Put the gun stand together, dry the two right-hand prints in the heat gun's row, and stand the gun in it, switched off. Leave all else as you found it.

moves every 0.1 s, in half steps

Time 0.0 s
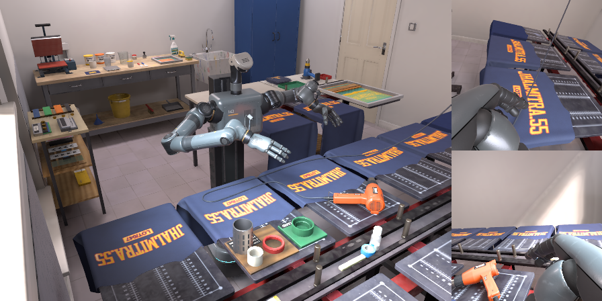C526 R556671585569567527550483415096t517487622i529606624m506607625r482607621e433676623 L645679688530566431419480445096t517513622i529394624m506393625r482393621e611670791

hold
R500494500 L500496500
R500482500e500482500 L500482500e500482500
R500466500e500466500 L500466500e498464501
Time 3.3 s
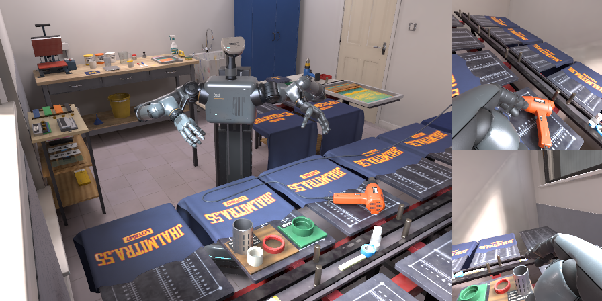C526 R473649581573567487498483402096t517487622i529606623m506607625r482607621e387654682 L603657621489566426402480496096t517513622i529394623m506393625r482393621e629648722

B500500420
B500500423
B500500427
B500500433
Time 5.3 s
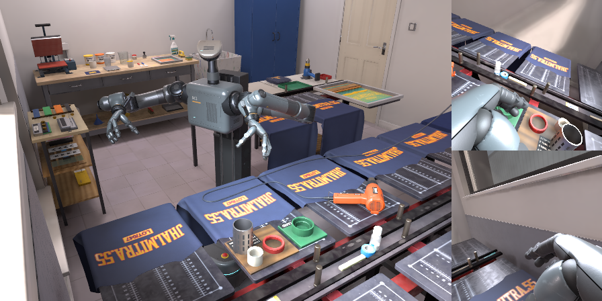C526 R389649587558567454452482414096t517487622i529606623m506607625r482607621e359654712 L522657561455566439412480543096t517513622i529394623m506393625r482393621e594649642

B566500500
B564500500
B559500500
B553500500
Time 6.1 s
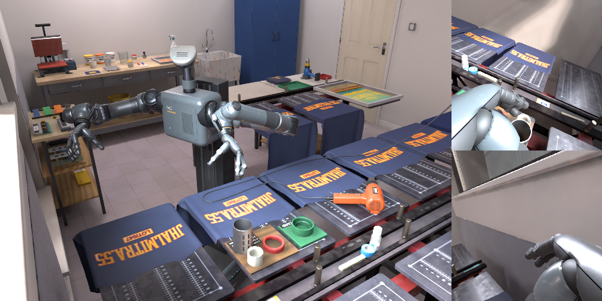C526 R363650552559567454452483414096t517487622i529606623m506607625r482607621e334654677 L496658526456566439412480543096t517513622i529394623m506393625r482393621e568649607

B503500504
B499500514
B499500528
R501500497 L502500499 B500500542
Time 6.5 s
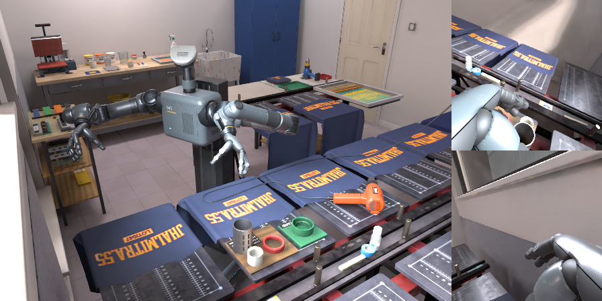C526 R367649549560567456455482412096t517487622i529606623m506607625r482607621e333654672 L501657528458566437410480539096t517513622i529394623m506393625r482393621e570649611

R502502493 L503502497e503496508 B500500552
Le503492508 B500500561
R504498501 B500500568
B500500574
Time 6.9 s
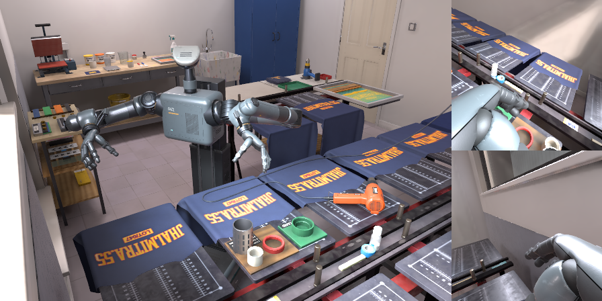C526 R385650535566567465468483407096t517487622i529606623m506607625r482607621e334654650 L521658535467566432406480526096t517513622i529394623m506393625r482393621e578648631

B500500577
L501500502 B500500578
B500500577
B500500574
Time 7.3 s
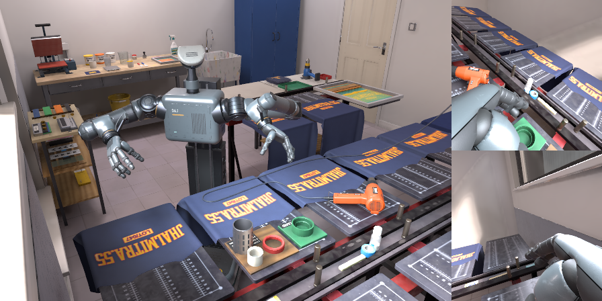C526 R420649520572567483493483402096t517487622i529606623m506607625r482607621e340654621 L552658554485566426402480501096t517513622i529394623m506393625r482393621e582648659

B500500568
L500498500 B500500560
B500500550
L497500499 B500500538
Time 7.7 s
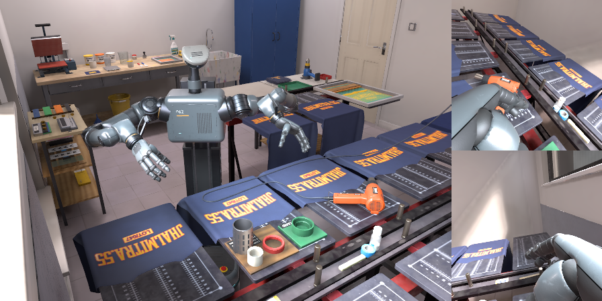C526 R448649515574567497511483402096t517487622i529606623m506607625r482607621e350654600 L571657573499566425404480483096t517513622i529394623m506393625r482393621e581648681

R496500499 L497500499 B500500526
L497500499 B500500513
R494500500 L497498497e504506492
hold
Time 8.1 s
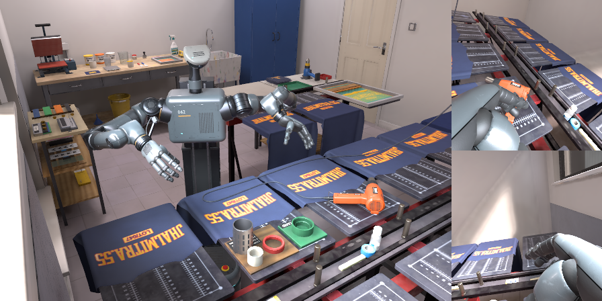C526 R455649515574567500516482403096t517487622i529606623m506607625r482607621e354654594 L575657578503566425405480478096t517513622i529394623m506393625r482393621e580648687

hold
hold
hold
hold
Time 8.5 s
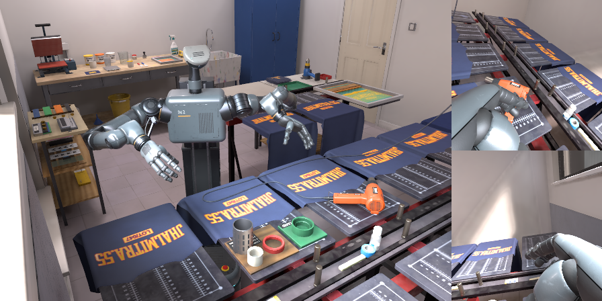C526 R454649515574567500516483403096t517487622i529606623m506607625r482607621e353654595 L575657578503566425404480478096t517513622i529394623m506393625r482393621e581649686

Lr500502501
Lr502525501
Lr505554485
Lr504558459
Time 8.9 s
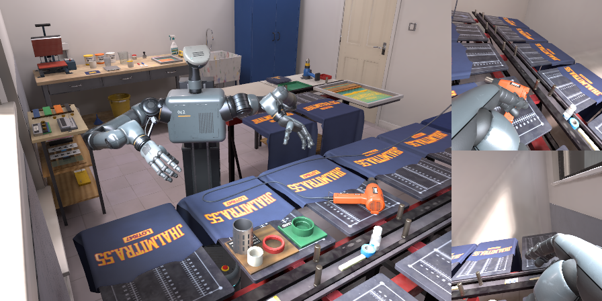C526 R454649515574567500516483403096t517487622i529606623m506607625r482607621e353654595 L575657578503566425404480478096t517513622i529394623m506393625r484410623e581649686

Lr502538447
hold
Lr500502485
Lr500500496
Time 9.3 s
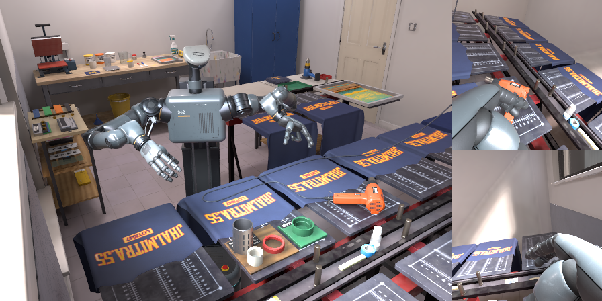C526 R454649515574567500516483403096t517487622i529606623m506607625r482607621e354654595 L575657578503566425404480478096t517513622i529394623m506393625r487460568e581649686

hold
Rm500492500r500498500
Rm500470495r502475501
Rm500447475r505446485
Ri500499500m500449455r504442459
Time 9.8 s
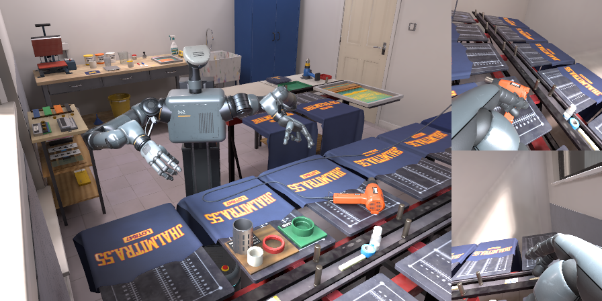C526 R454649515574567500516483403092t517487622i529606623m506585622r484590622e354654595 L575657578503566425404480478096t517513622i529394623m506393625r487460567e581649686

Rm500471458r502463447
Rm500491476r500487466
hold
Rm500499498r500500495
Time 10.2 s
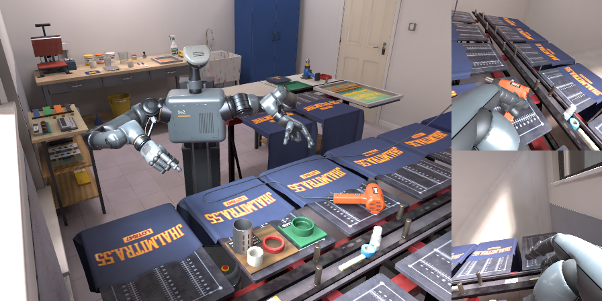C526 R454649515574567500516483403071t517487622i529605624m506544576r487540571e354654595 L575657578503566425404480478096t517513622i529394623m506393625r487460567e581649686

hold
L497500497499500503500
L491504493496502508500
L484506484493504515500
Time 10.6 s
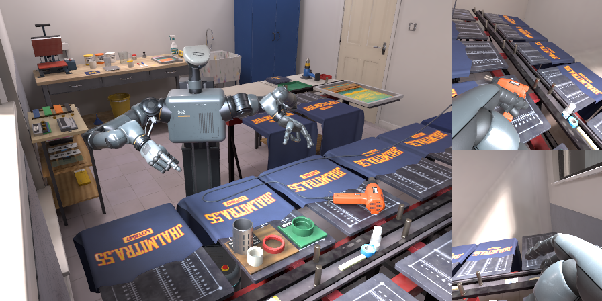C526 R454649515574567500516483403071t517487622i529605624m506544575r487540567e354654595 L574657577502565424405478479096t517513622i529394623m506393625r487460567e581649686

L476508479488506525500
L467508471485506535500
L456508464482506544500e503520490
L447504457477508555500e501522489
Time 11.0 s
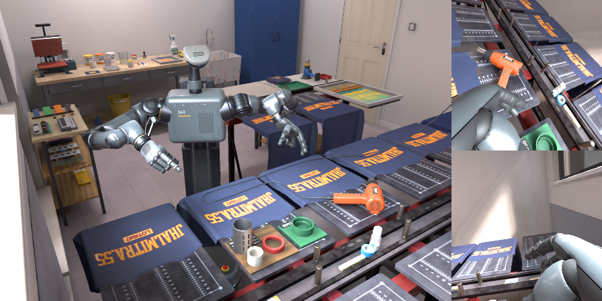C526 R454649515574567500516483403071t517487622i529605624m506544575r487540567e354654595 L566659571483555418413453487096t517513622i529394623m506393625r487460567e581653683

L439496453474508564500e499532485
L434484451473506575500e500538477
L431472448473504586500e500540470
L434458444472502596500e499542466
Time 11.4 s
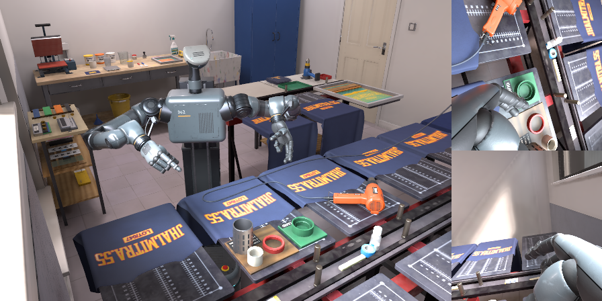C526 R454649515574567500516483403071t517487622i529605624m506544575r487540567e354654595 L551655560458522412450413502096t517513622i529394623m506393625r487460567e582660679

L440442443473498607500e498546463
L453430442479496615500e498546456
L469422441484496624500e496546453
L491418437490494635500e494548447
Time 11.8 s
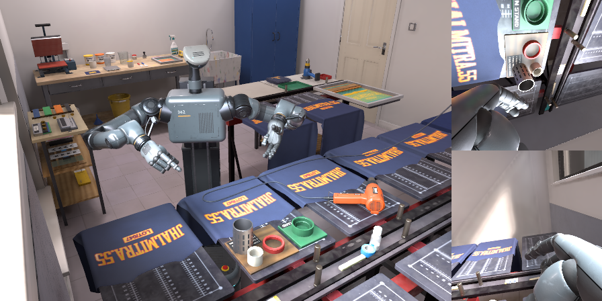C526 R454649515574567500516483403071t517487622i529605624m506544575r487540567e354654595 L541639548464473411530406516096t517513622i529394623m506393625r487460567e582669669

L516424431498492640500e490548440
L538440421506494646500e488546434
L553462410514494652500e486542429
L562494398525494652500e485538425
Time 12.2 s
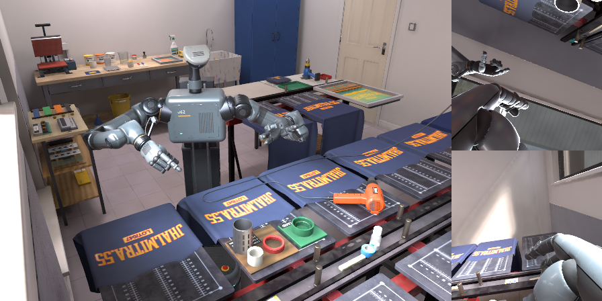C526 R454649515574567500516482403071t517487622i529605624m506544575r487540567e353654595 L549625531508463408597480516096t517513622i529394623m506393625r487460567e580677655

L563522389530494648500e481534420
L561534388533492643500
L557532396533490637500
L546522408530488629500e475512416
